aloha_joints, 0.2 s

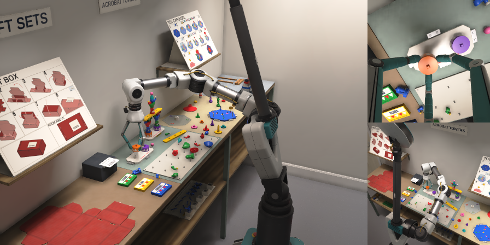R joints 128 6 -104 58 -69 90 16, 693 81 62, 1 -1 -100, -83 -56 0, 36, tips 0 -25 199, 20 11 199, -21 12 199. Torso joints 128. Camera -229 1682 1002, 35 -84 -40, -92 -39 0
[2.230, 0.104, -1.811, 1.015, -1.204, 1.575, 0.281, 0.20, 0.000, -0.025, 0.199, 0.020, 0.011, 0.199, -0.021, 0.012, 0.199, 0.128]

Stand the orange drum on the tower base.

[2.198, 0.072, -1.817, 0.976, -1.208, 1.552, 0.247, 0.12, 0.000, -0.016, 0.196, 0.008, 0.004, 0.195, -0.008, 0.004, 0.195, 0.128]
